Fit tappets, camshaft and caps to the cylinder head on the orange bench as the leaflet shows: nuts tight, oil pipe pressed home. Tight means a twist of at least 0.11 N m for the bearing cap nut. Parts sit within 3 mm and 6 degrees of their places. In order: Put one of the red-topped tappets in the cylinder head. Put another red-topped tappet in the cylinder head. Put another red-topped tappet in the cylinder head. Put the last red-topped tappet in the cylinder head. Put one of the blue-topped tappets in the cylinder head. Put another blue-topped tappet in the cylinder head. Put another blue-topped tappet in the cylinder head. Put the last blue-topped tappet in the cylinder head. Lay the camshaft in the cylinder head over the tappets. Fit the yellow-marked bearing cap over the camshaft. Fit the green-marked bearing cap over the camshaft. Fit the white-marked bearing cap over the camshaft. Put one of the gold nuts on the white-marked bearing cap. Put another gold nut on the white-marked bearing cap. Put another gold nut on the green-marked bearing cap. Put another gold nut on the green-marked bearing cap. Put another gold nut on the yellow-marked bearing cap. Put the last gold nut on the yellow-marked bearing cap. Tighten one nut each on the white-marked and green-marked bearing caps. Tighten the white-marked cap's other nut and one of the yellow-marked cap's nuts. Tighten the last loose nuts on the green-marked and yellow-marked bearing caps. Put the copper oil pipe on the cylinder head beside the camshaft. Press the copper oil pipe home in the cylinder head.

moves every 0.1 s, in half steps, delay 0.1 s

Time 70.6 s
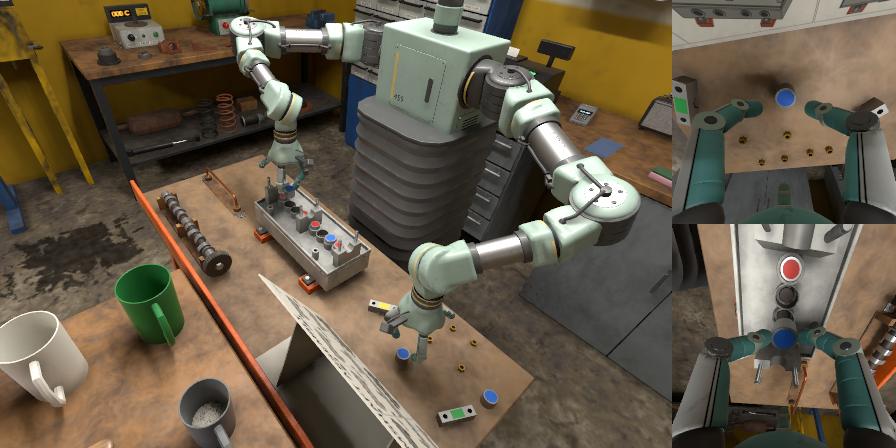C541 R471655469499600500404499471092t500476646i521513647m402556627e442573529 L548676361500600500413500549106t500535646i531482647m403444627e612588369

R502504501
hold
hold
hold
hold
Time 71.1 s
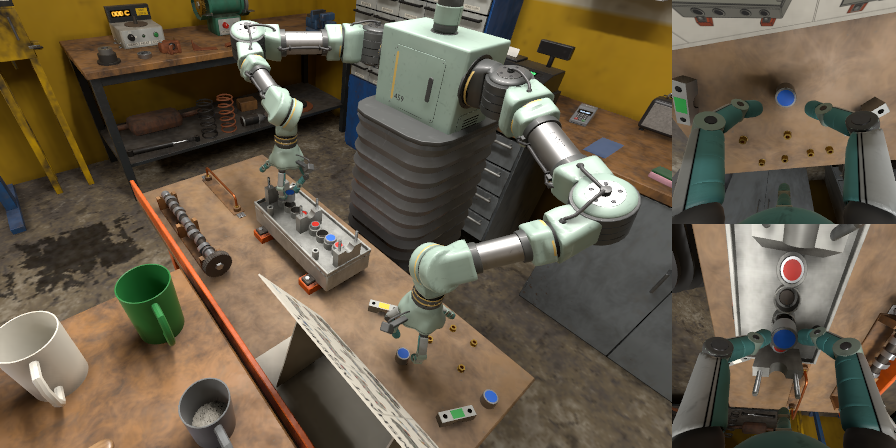C541 R471656469499600500404499471092t500476646i521513647m402556627e442573529 L548677361500600500413500549106t500535646i531482647m403444627e612588369

hold
hold
R499498507 L499496504
hold
hold
L499496504
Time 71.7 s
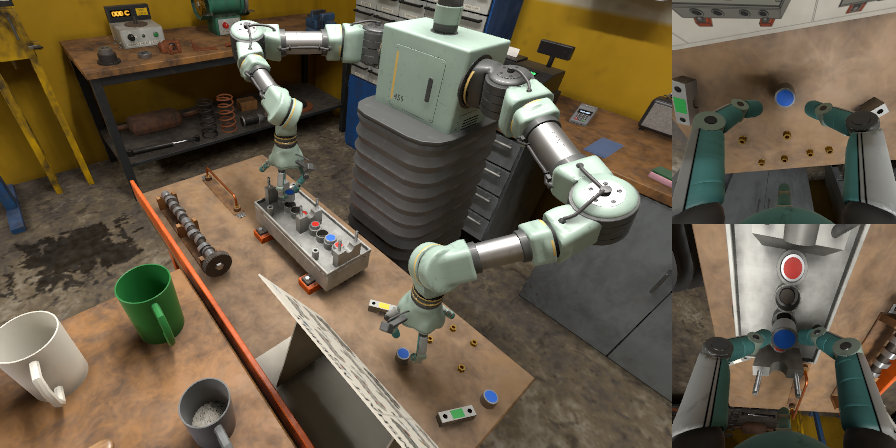C541 R471656469499600500404499471092t500476646i521513647m402556627e442573529 L548676361500600500413500549106t500535646i531482647m403444627e612588369

hold
hold
hold
R500506503501500498500 L502512504
R502516501 L501528506
R502520501503500500500 L501544506
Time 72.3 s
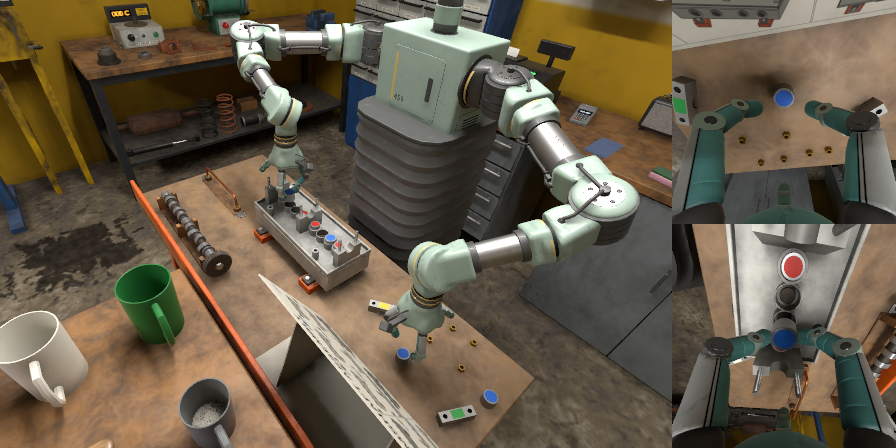C541 R471657469499600500404499471092t500476646i521513647m402556627e442574529 L548677361500600500413500549106t500535646i531482647m403444627e612589369

R502520501503502500500 L499546504
R502514504503508500500 L500540503
R502508504500516500500 L502530504
R503504505500524500500 L502518504500500500500
R503502505497532500500
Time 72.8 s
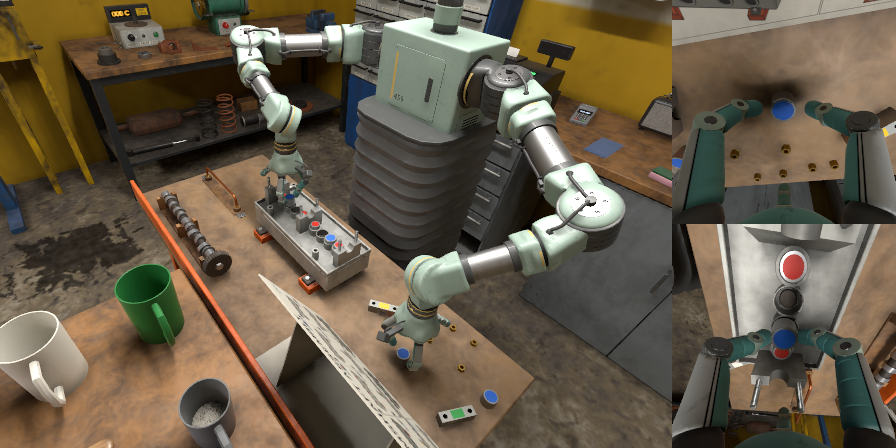C541 R471661469499600502403500477092t500476646i521513647m402556627e442577528 L548686361500600500413500549106t500535646i531482647m403444627e609593370

R503504505500534500500
R503504505500534500500
R502506504500524500500
R502508504
R502510504
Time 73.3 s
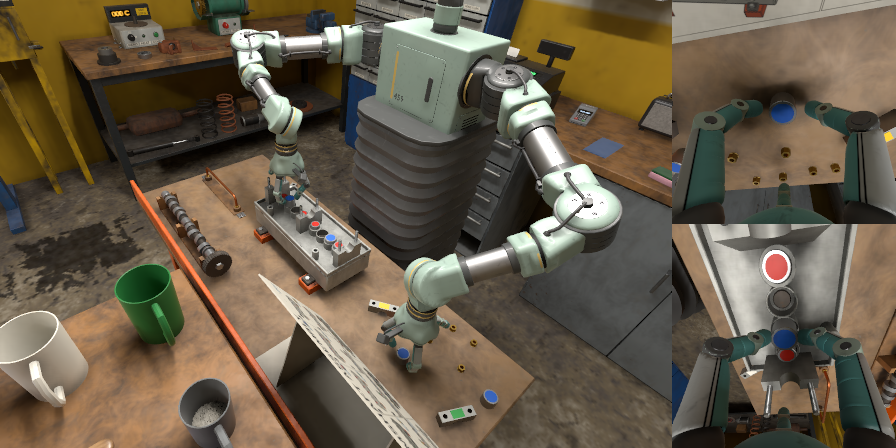C541 R471662470500600502400500498092t500476646i521513647m402556627e442580529 L548687362500600500413500549106t500535646i531482647m403444627e609594370

R502512504
hold
hold
hold
Rt500498501i500499500 Lt500491500i494504500
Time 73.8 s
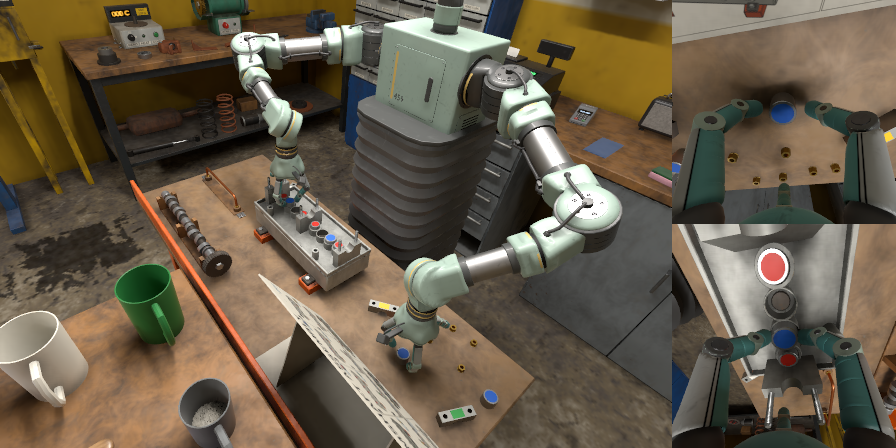C541 R472664470500600501400500499092t500476646i521513647m402556627e443581528 L548687362500600500413500549106t500535646i531482647m403444627e609594370

hold
Rt500498501i500498500 Lt500491500i494504500
Li494503500
Rt500501499i498497499
Ri497496499
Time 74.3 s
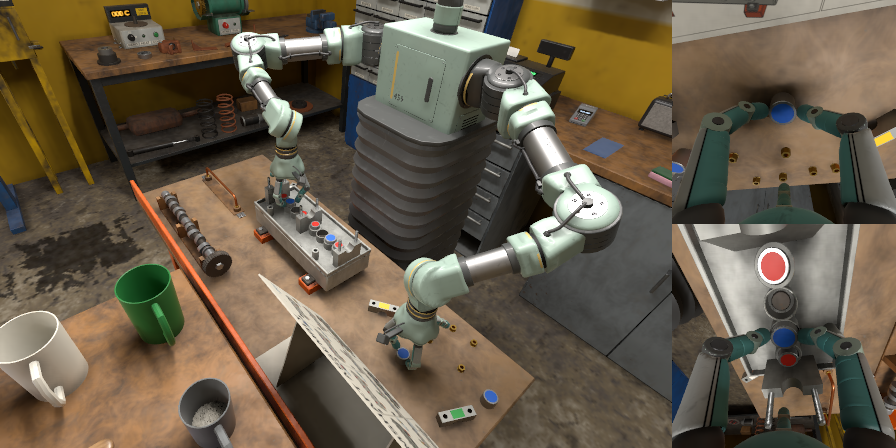C541 R472664470500600501400500499094t500474647i522513647m402556627e443581528 L548687362500600500413500549094t500525647i524486647m403444627e609594370

R500498503i496496499 Li496503500
Rt500502499i496496498 Lt500498499i495504499
Rt500504499i495496498 Lt500497499i495505498
Rt500505499 Lt500496498i495505497
Rt500506499i495497497 Lt500495498i497505497
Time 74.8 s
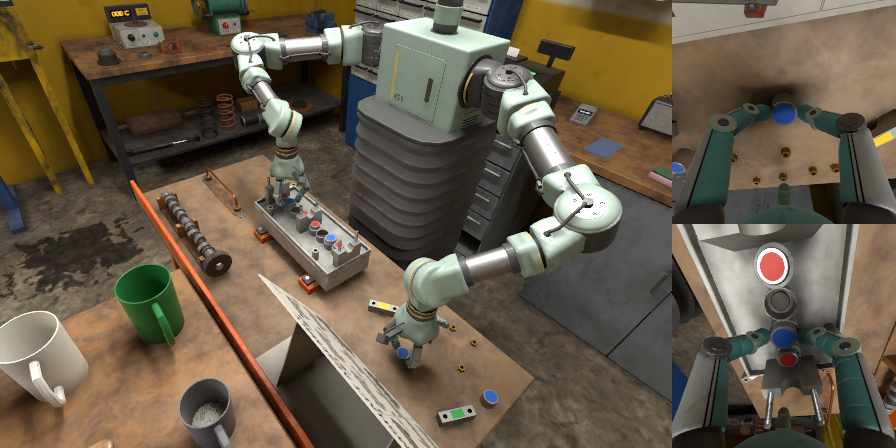C541 R471664470500600501400500499092t500475647i522512647m402556627e443581528 L548687362500600500413500549092t500525647i521487647m403444627e609593370

Rt500506499 Lt500494499
hold
hold
Rt500493499i506503500
Rt500495498
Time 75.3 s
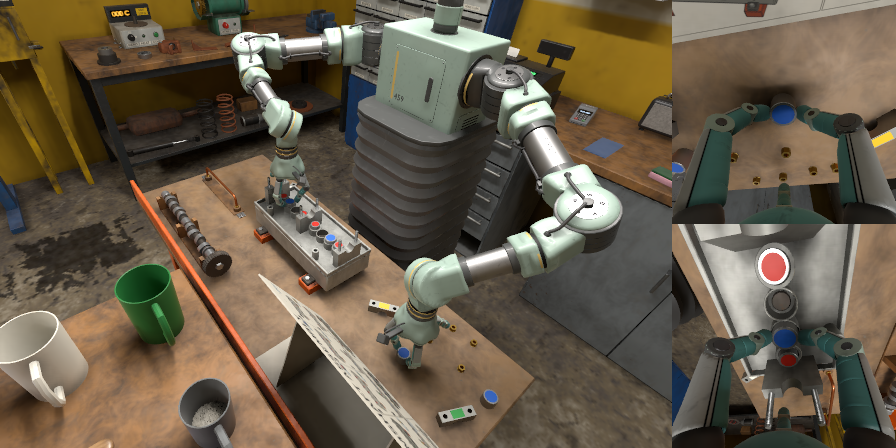C541 R472664470500600501400500499092t500477647i522514646m402556627e443581528 L548687362500600500413500549091t500524647i522487646m403444627e609594370

Rt500495498i505502499
Rt500491500i506503500
hold
hold
Rt500498501
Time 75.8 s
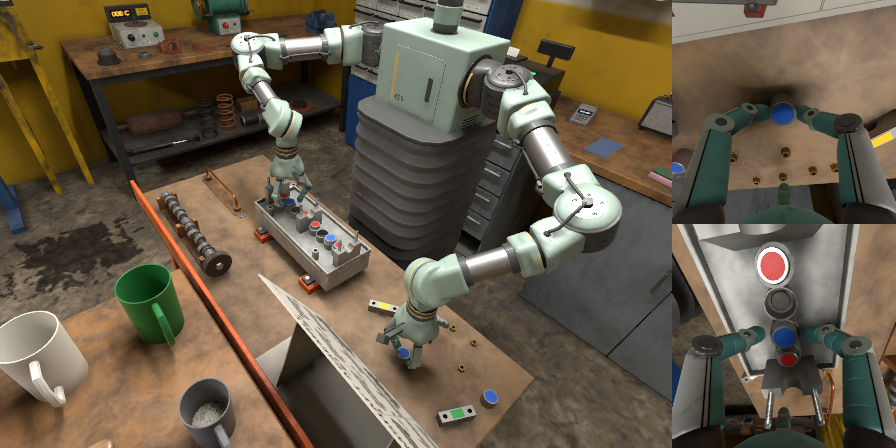C541 R471664470500600501400500499106t500465646i530518646m402556627e442581529 L548687362500600500413500549091t500523647i522487646m403444627e609594370

Rt500500501
hold
hold
Rt500501500
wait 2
R500476503t500496500i503501501m534481520 L500474503
R496452499499498502500m537479520 L500448503
R471432492496492505500t500497500i503501500 L497410507500496500500
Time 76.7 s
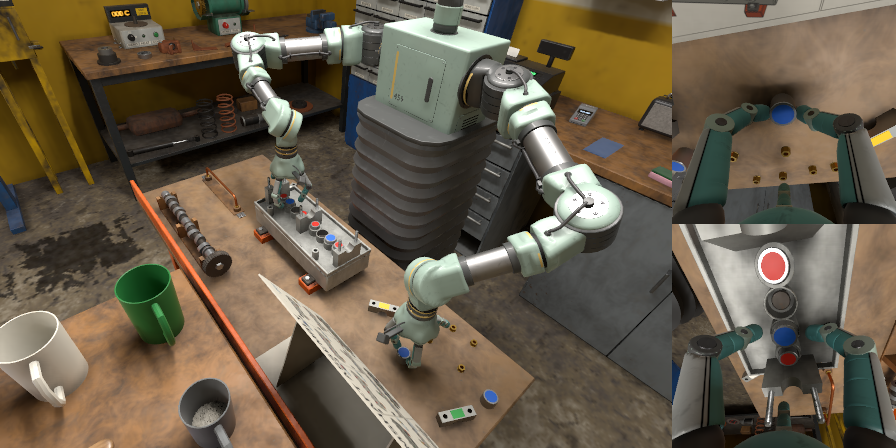C541 R471661470499600501400499499091t500462647i532519647m426543643e442579529 L548684362500600500413500549091t500523647i522487646m403444627e610592370

R441432481495482506500m517490504 L490384515500490500500
R401454467491472511500m512493501 L479366532500482500500
R373480457489464514500m510494500 L467360551500472500500
R355502453488460518500m510495500 L454370570500460500500
R350510451488456521500m510494500 L441384589500450500500
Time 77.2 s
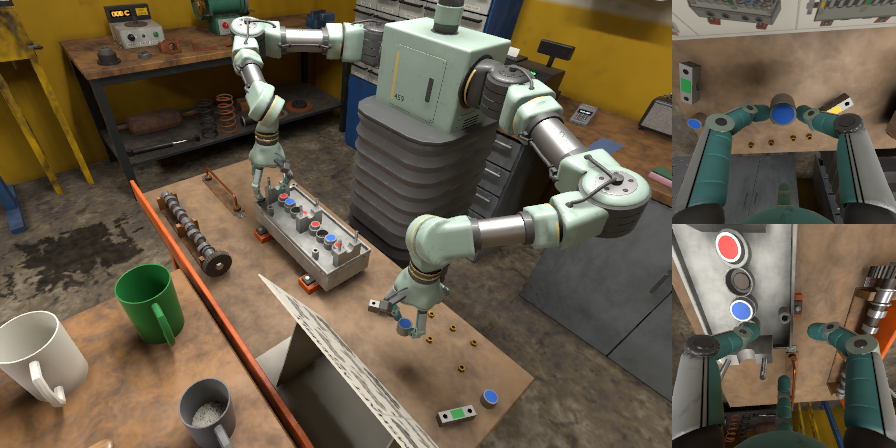C541 R451653462492600494402491480076t500461647i534519646m448530647e442571531 L543659368500600500407500536091t500523647i522487646m403444627e612581368

R349510448490456522500m510494500 L432406604501442498500
R352512448491456524500m510494500 L426424615501436498500
R352512448493458525500m510494500 L422440622501430498500
R356514449493458525500t500502500i498499500m501499500 L419450627500426500500
R371528456494464523500t500507498i491495498m506497499 L417456629502426501500
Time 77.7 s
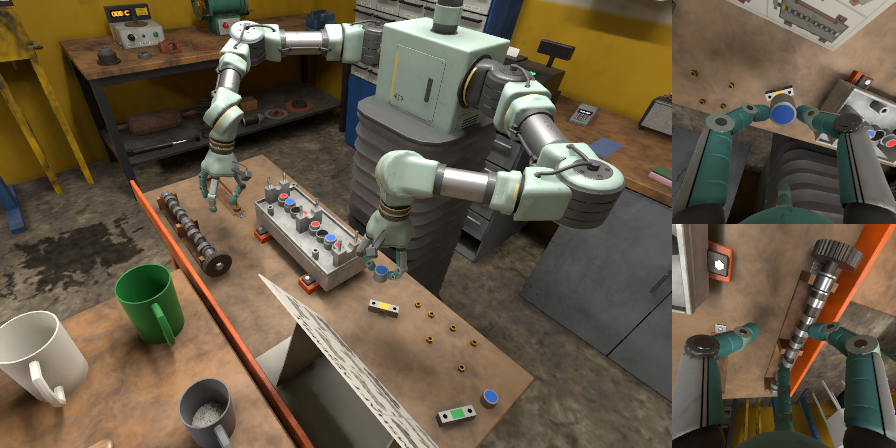C541 R419656450480597484416475452065t500461647i534519646m461522647e443574525 L528643392500600500400500490091t500523647i522487646m403444627e594578368

R398546464494470521500t500500499i500501500m505498500 L414460629502426501500
R435558479496482515500t500498500i502501500m505497500 L416460630502426501500
R469556491498490509500 L416464630500424500500
R493538497 L416474630500424500500
L417492629503424500500
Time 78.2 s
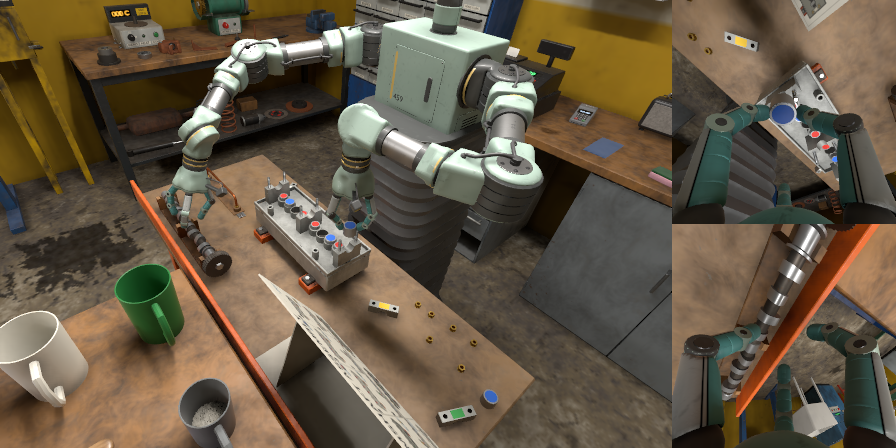C541 R404666445474594479426466441061t500462646i533519646m466519647e445584519 L509635419499600501420500440091t500523647i522487646m403444627e565581375

L425528619503430500500
L436562602502440501500
L458586571500458500500
L476592542500474503500
L492578517
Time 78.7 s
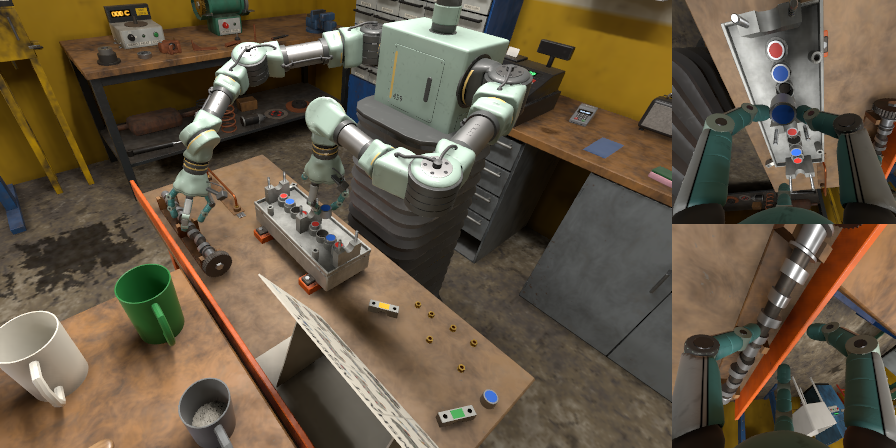C541 R404667445473594479427466441061t500461646i533519646m466519647e445584519 L496648438499600501449501414091t500523647i522487646m403444627e546594388

L499560504
L503534500500500500500
L503516500
hold
R503498503
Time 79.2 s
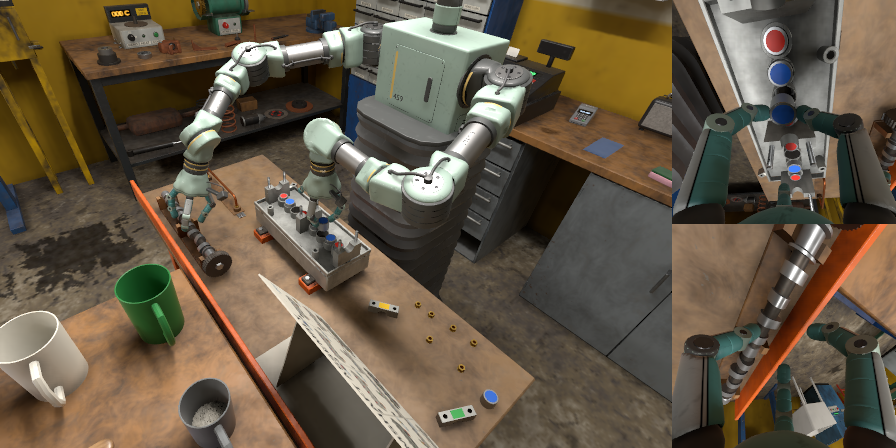C541 R404667445473594479427466441061t500461646i533519646m466519647e445584519 L496656439499600501451501413091t500523647i522487646m403444627e547599389

hold
hold
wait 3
R506496499 L506498499
L507498498
R507494498
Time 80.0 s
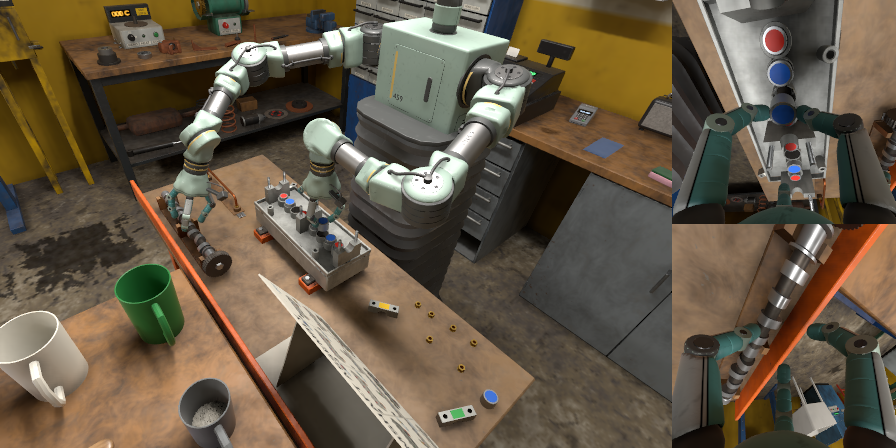C541 R404667445473594479426466442061t500461646i533519646m466519647e445585519 L496656439499600501451501413091t500523647i522487646m403444627e547599389

L504498498
hold
hold
hold
L502506501499500504500
L500512500
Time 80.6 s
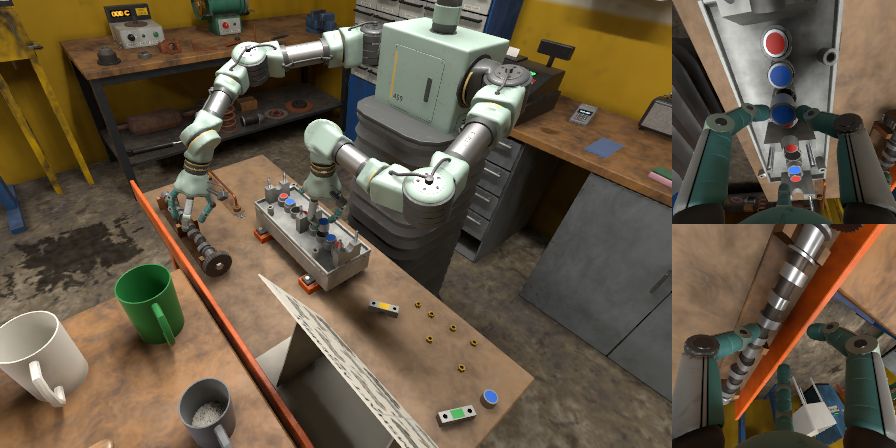C541 R405667445473594479426466441061t500461646i533519646m466519647e445584519 L496656438499600501451500413091t500523647i522487646m403444627e547600389

L501518498499500504500
L503518500
L503514500499492502500
L501510498499484502500
L500504500499474502500
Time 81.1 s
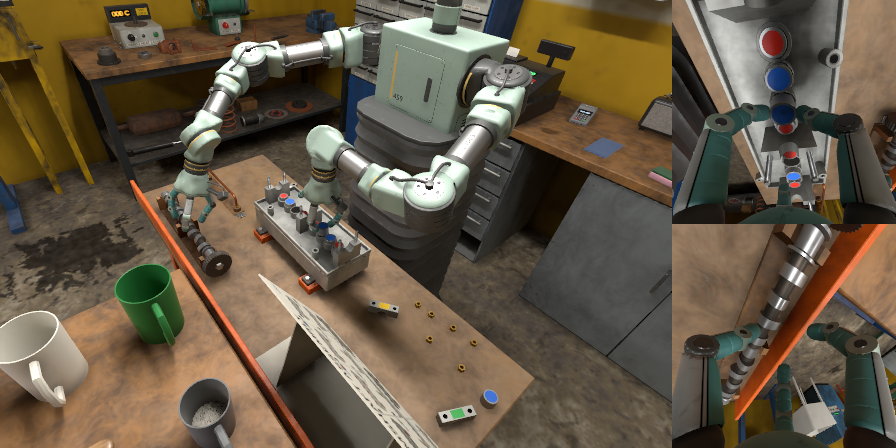C541 R405667445473594479427466441061t500461646i533519646m466519647e445584519 L496660438497600500454499411091t500523647i522487646m403444627e548603389

L500502500500468500500
L500502500500466500500
L501502498500466500500e497502503
L501506498
L501508498499488502500e498492499
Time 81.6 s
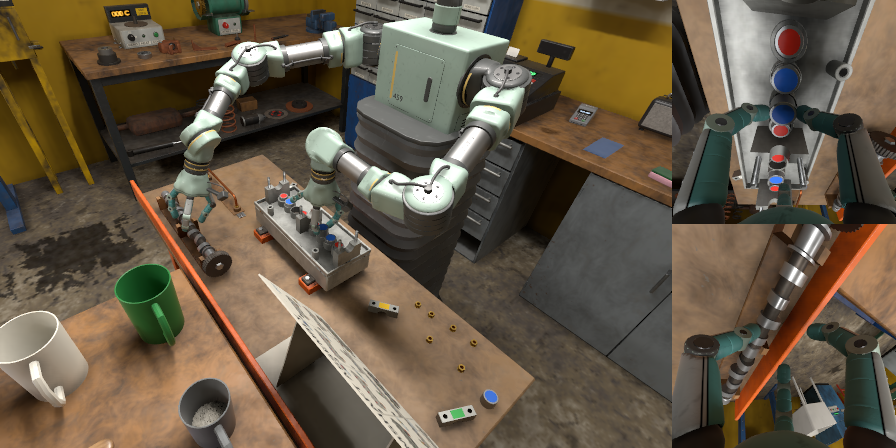C541 R405667445473594479427466441061t500461646i533519646m466519647e445584519 L495661438496600500475499403091t500523647i522487646m403444627e548604390

L503510500500496500500
L503510500
hold
L504504501
hold
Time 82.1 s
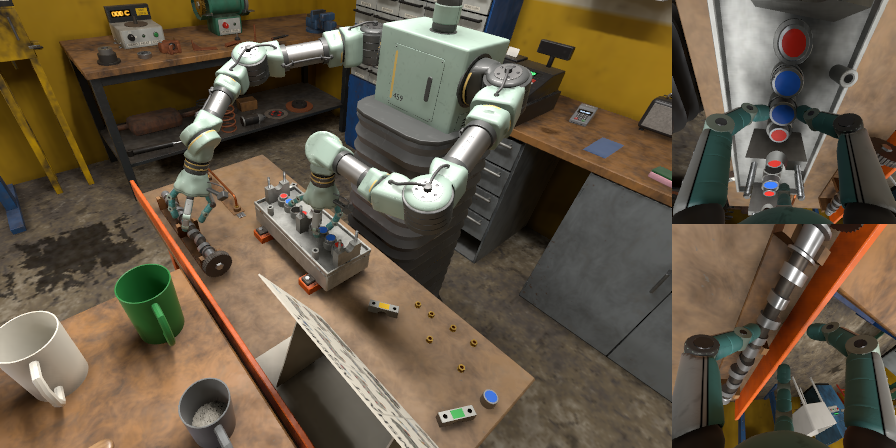C541 R405667445473594479426466441061t500461646i533519646m466519647e445584518 L495664438497600500477499403091t500523647i522487646m403444627e548604390

hold
hold
Lt500508500i506497500
Lt500506498i505497499
Lt500505498
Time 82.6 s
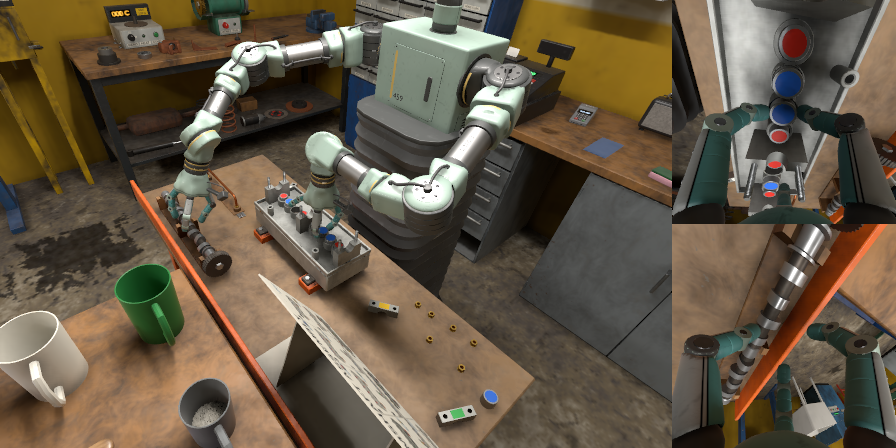C541 R405667445473594479426466441061t500461646i533519646m466519647e445584518 L495664438496600500477499403097t500528646i525485646m403444627e549604390

Lt500509500i506496500
Lt500508501i505497501
Lt500505501i504498501
hold
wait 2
L502474501t500499500
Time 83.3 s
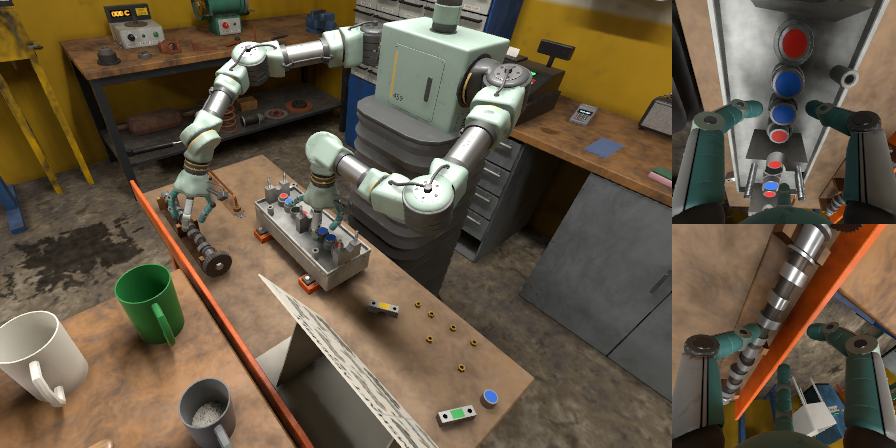C541 R405667445473594479426466441061t500461646i533519646m466519647e445584518 L495664438496600500477499403107t500536646i531482646m403444627e549604390

L503446500
L509406492500504500500
L522384479500510500500
L548382454500522500500
L574398426498534499500
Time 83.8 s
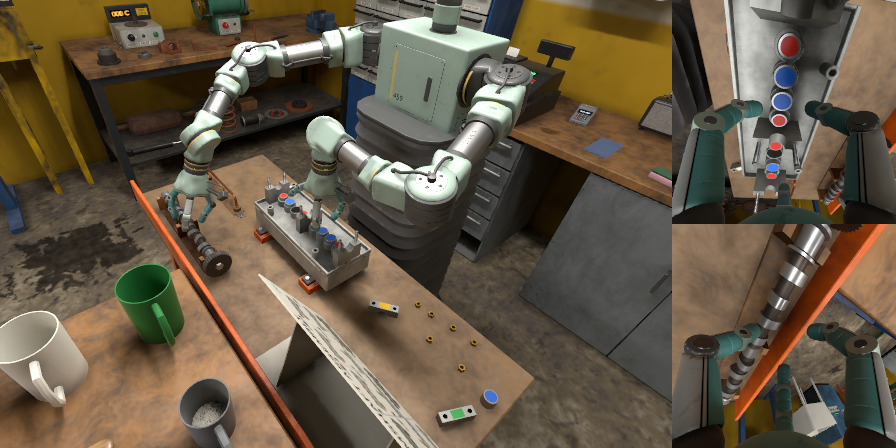C541 R405667445473594479426466441061t500461646i533519646m466519647e445584518 L497649436496600500474499403106t500535646i531482646m403444627e550592385

R504496501 L597438401498544499500
L611478387498550499500
L617514383500552497500
L618532382500554497500
L614540384500554497500
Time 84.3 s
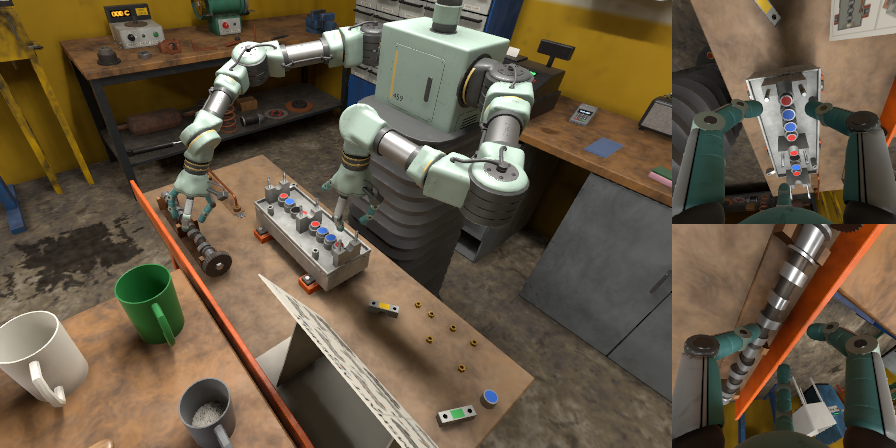C541 R405667445473594479427466441061t500461646i533519646m466519647e445584519 L517641414497600500444498417106t500535646i531482646m403444627e578584371

L613544385500554497500
L614544387498554499500
L614546387498554499500
L614546387498554499500
L613546385498554499500
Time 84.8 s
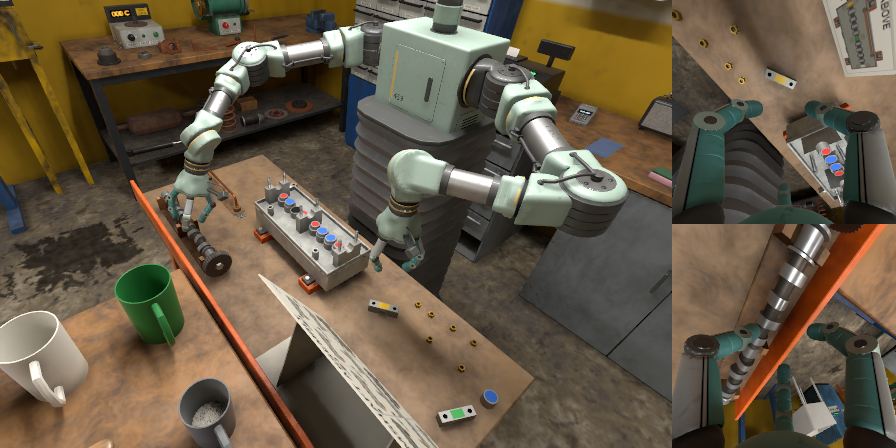C541 R405667445473594479427466441061t500461646i533519646m466519647e445584518 L541651390498600501416499445106t500535646i531482646m403444627e612582368

L613544385498554499500
L613542385498554499500
L613542388498554499500
L613544388498554499500
L611546387498554499500
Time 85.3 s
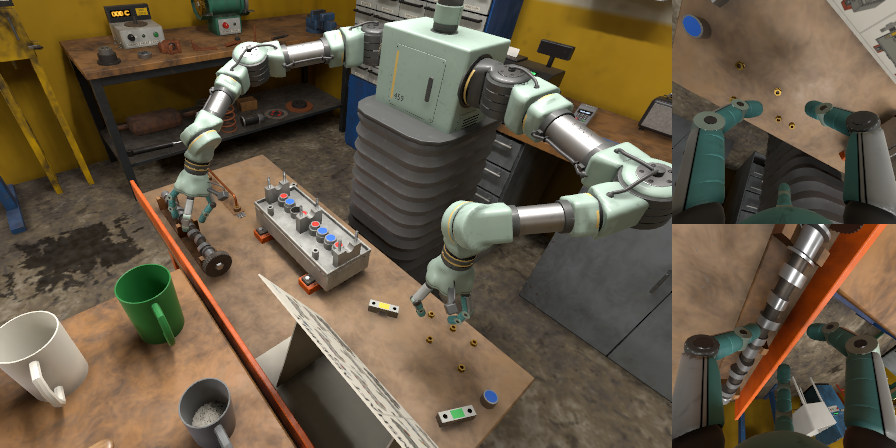C541 R405667444473594479427466441061t500461646i533519646m466519647e445584518 L565661365499600501402499481106t500535646i531482646m403444627e634581374

L610546388498552499500
L605546395498550499500
L592546407498544499500
L568546434498534499500
L543542460498522499500
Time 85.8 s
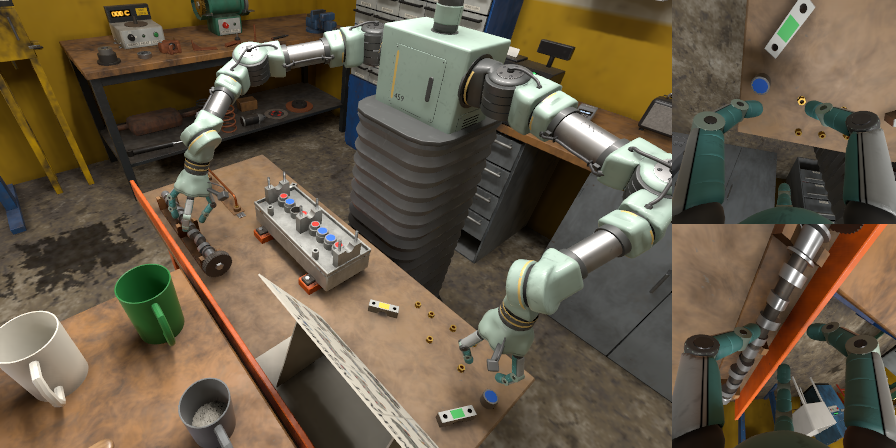C541 R405667444473594479427466441061t500461646i533519646m466519647e445584518 L587671342500600501401500516106t500535646i531482646m403444627e640582377

L518528484
L507514495
hold
hold
hold
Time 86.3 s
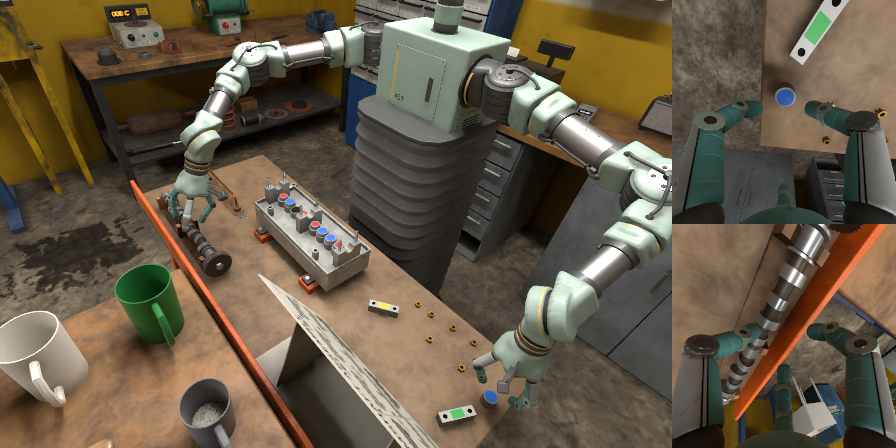C541 R405667445473594479427466441061t500461646i533519646m466519647e445584518 L591676338501600500403500523106t500535646i531482646m403444627e639583377

hold
hold
L499496504
L498494506
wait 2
R502498504 L499496504
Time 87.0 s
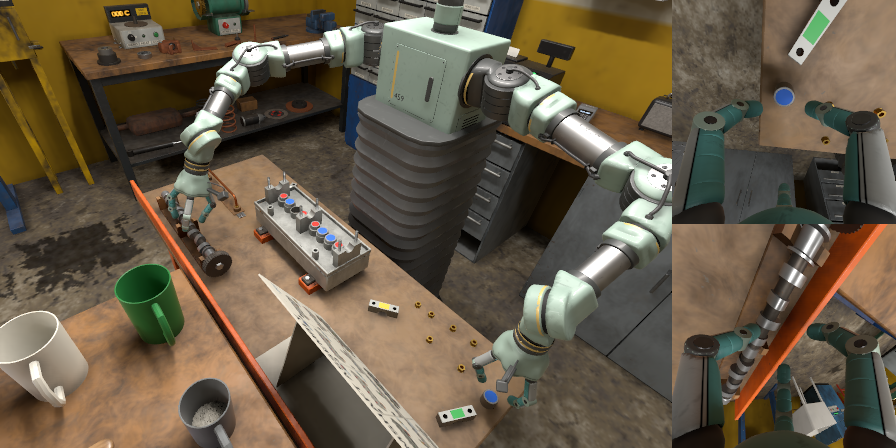C541 R405667444473594479427466441061t500461646i533519646m466519647e445584518 L590676339501600500403500523106t500535646i531482646m403444627e639583377

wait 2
L500514503
L500530503
L500544503
L499546502499500502500
L500540503
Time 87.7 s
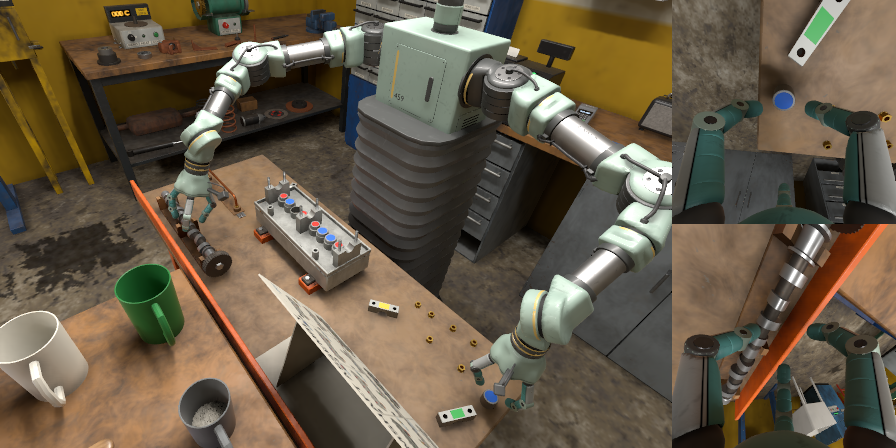C541 R405667445473594479427466441061t500461646i533519646m466519647e445584518 L590682339501600500403501523106t500535646i531482646m403444627e637586376

L500532503
L500518503
hold
hold
hold
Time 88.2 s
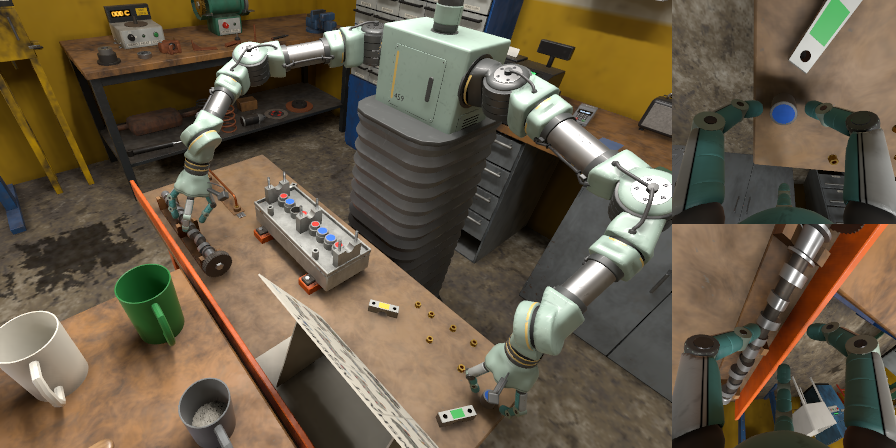C541 R405667445473594479427466441061t500461646i533519646m466519647e445584518 L590687338500600500403500523106t500535646i531482646m403444627e635588375

Lt500491501i495503501
hold
Lt500491500i494504501
Li493504499
Li495503499
hold
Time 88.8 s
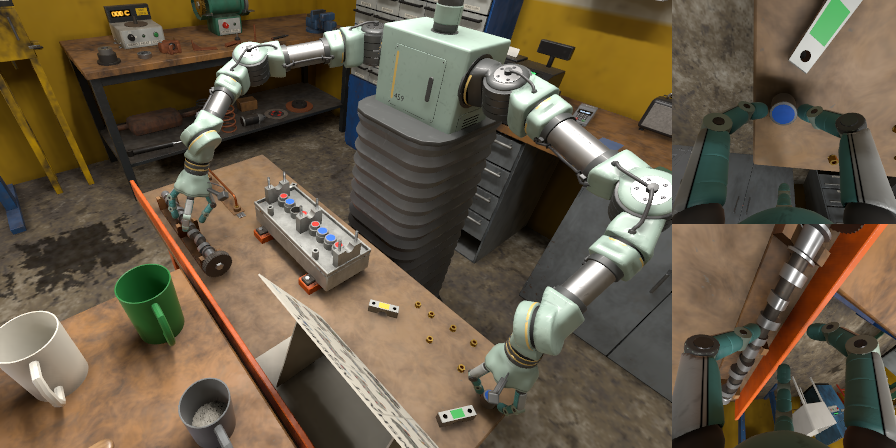C541 R405667445473594479427466441061t500461646i533519646m466519647e445584518 L590687338500600500403500523094t500525647i524486647m403444627e635588375

Lt500499499i497502499
Lt500497499i496504499
Lt500496498i495505498
Lt500495498i494505498
Li495506498
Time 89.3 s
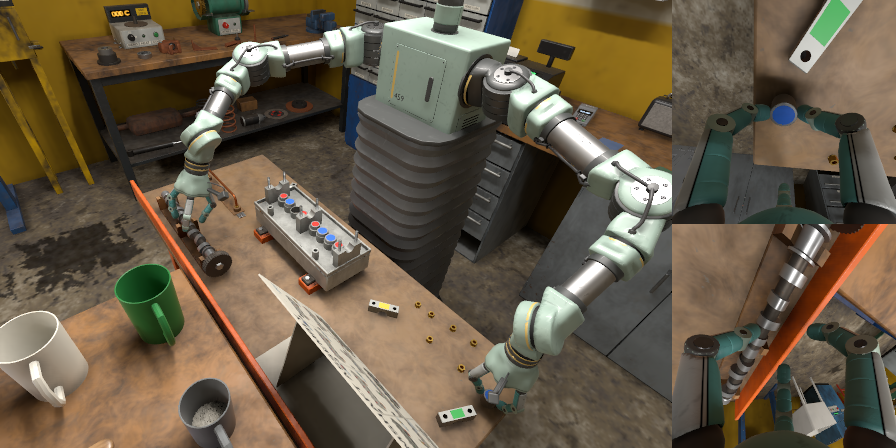C541 R405667445473594479427466441061t500461646i533519646m466519647e445584518 L590687338500600500403500523092t500525646i521487647m403444627e635588375

hold
hold
R503516505 L500470503
R504536508 L499442504
R505554509 L492400509500504500500
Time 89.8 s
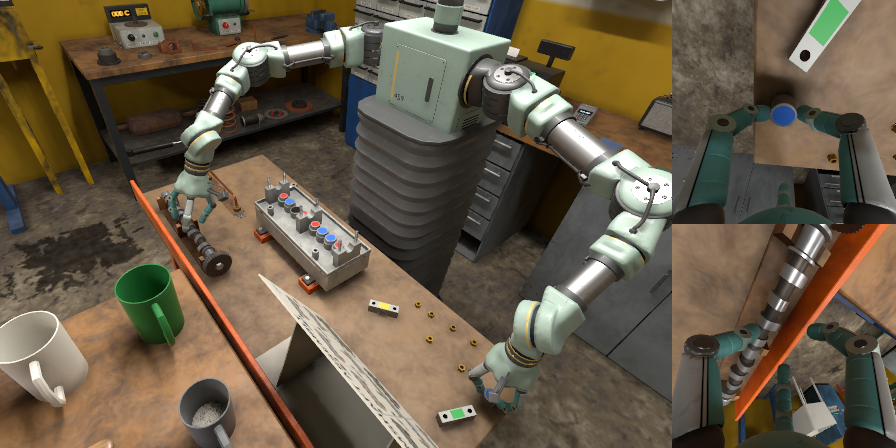C541 R405670445473594479426466441061t500461646i533519646m466519647e445586518 L590684338500600500403500523091t500524646i521487647m403444627e637586376

R504556508 L484374520500508500500
R503550505 L467358541500514500500
R502538504 L450358560500520500500
R502522504 L429376582500528500500
L412398596500536500500e474480484
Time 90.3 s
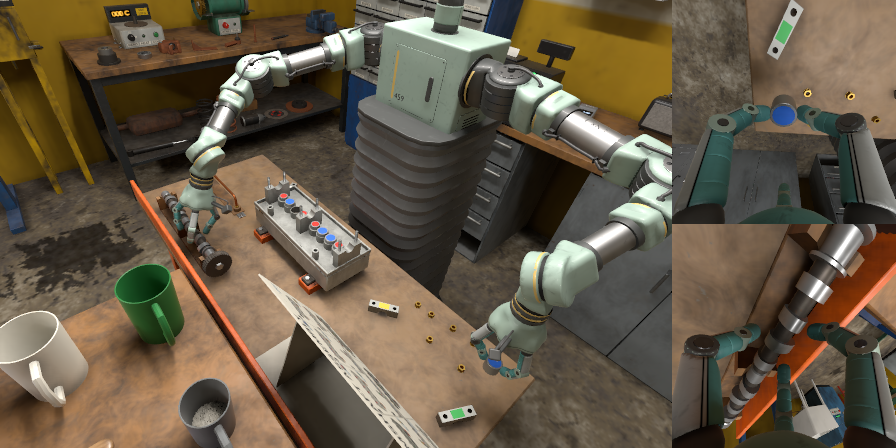C541 R406680445473594479427466441061t500461646i533519646m466519647e447593516 L582657347500600500406500534091t500524646i521487647m402444627e643578378

L401426610501540498500e449488474
L395448618501544498500e429488466
L391464623501544498500
L390470624500546500500
L389472626502546501500
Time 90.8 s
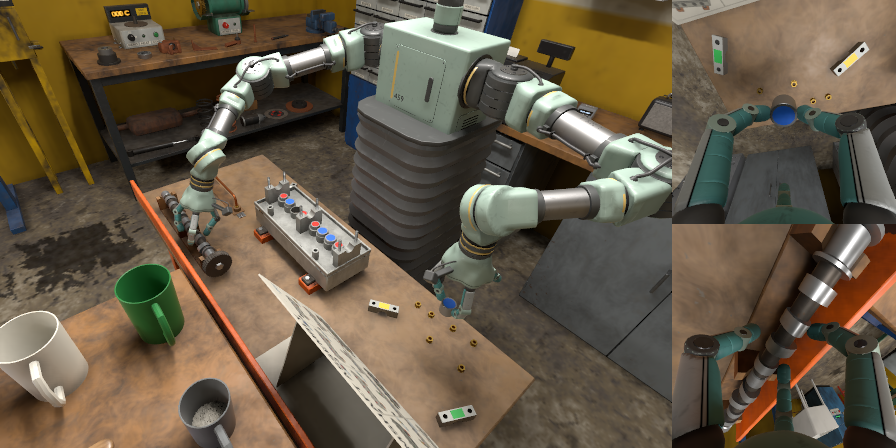C541 R406680445473594479427466441061t500461646i533519646m466519647e447593516 L560646371500600499421501561091t500524646i521487647m402444627e630576372

L389472626502546501500
L389472626502546501500
L389472626500546500500
L389472626500546500500
L389472626500546500500
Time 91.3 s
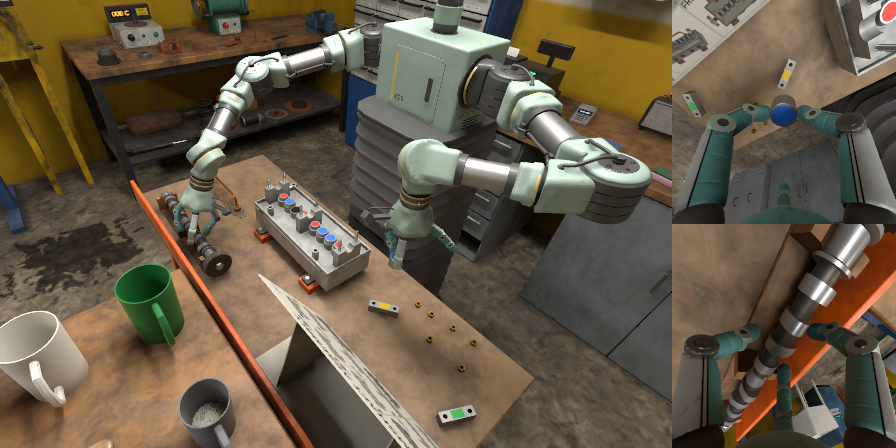C541 R406680445473594479427466441061t500461646i533519646m466519647e447593516 L537641397500600499445501584091t500524646i521487647m402444627e600575367

L389474626502546501500
L390474627502546501500
L389474626502546501500
L389472626500546500500
L389474626500546500500
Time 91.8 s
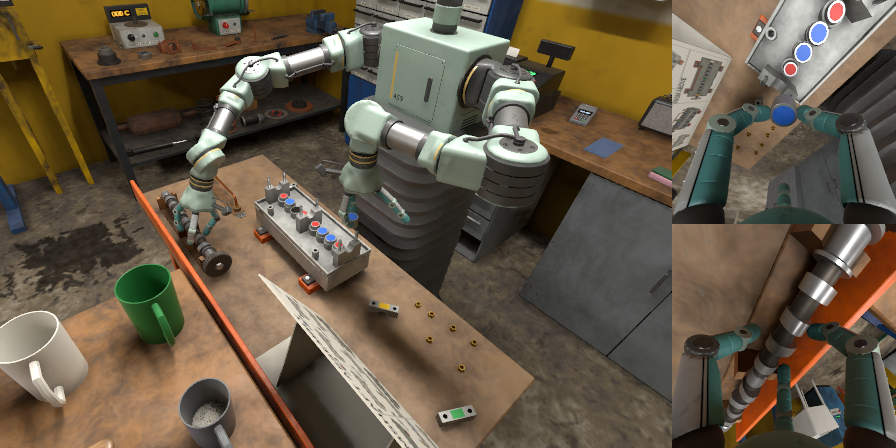C541 R405680445473594479427466441061t500461646i533519646m466519647e447593517 L513636423500600500477500597091t500524646i521487647m402444627e563572375

L390476624500546500500
L391486626502546501500
L391500623502546501500
L400534615502544501500
L411566601500538503500
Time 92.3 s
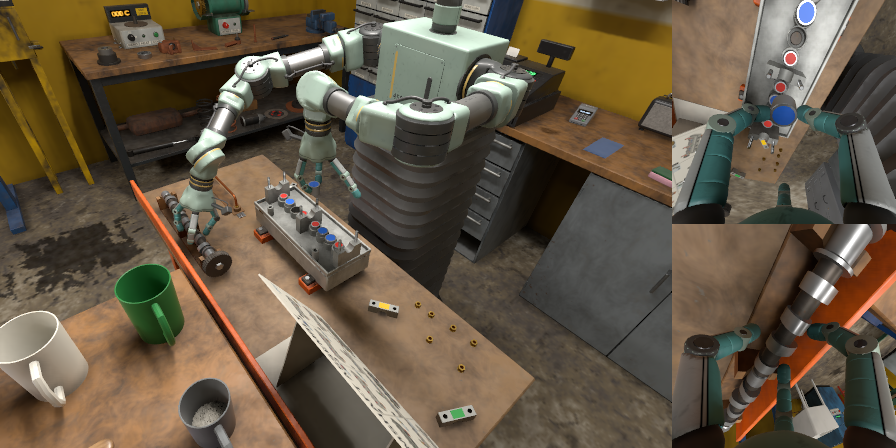C541 R405680446473594479426466441061t500461646i533519646m466519647e447593517 L489635449501600500510500599091t500524646i521487647m402444627e534569396

L438592574500528503500
L462602544500516503500
L486590517e486570524
L499568504e497558510
L504538501
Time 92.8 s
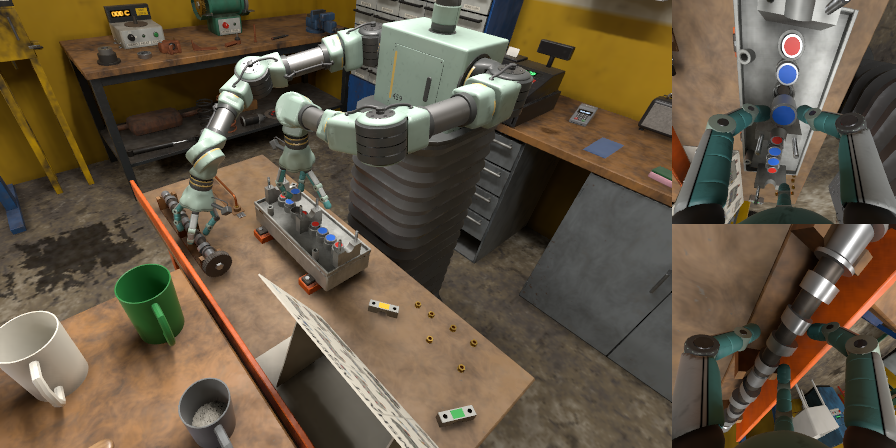C541 R405680446473594479426466441061t500461646i533519646m466519647e447593517 L480654459501600500523500597091t500524646i521487647m402444627e525581407

L504518501
hold
L503500500500502500500
hold
hold
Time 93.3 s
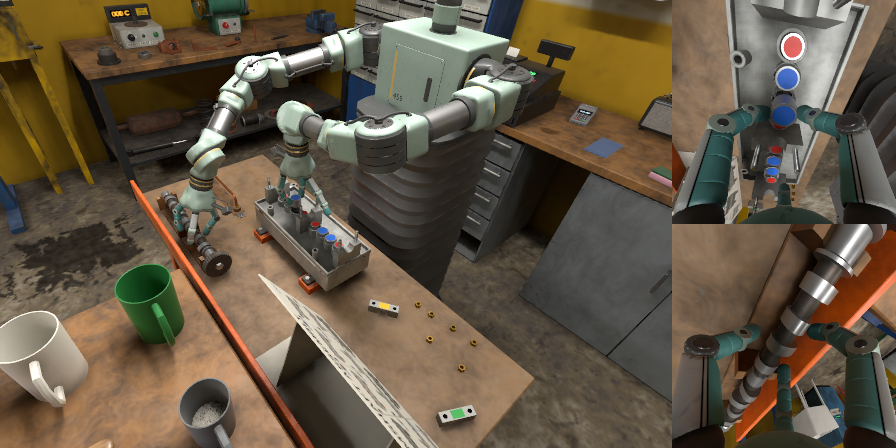C541 R405680446473594479426466441061t500461646i533519646m466519647e447593517 L480656459500600500523500597091t500524646i521487647m402444627e525584408

hold
hold
hold
L506498499
L507498498
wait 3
